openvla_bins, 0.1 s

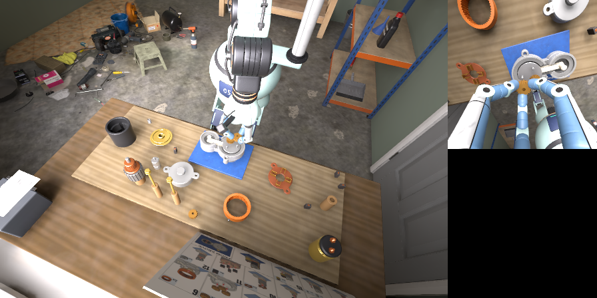R 43 -39 636, -4 57 82, -41 -75 51, 18, tips 0 -15 146, 16 10 147, -14 9 146. Base. Camera 1438, 4 -57 -82

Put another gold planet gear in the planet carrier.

128 132 133 129 127 129 5 128 128 128 128 128 128 128 128 128 128 128 128
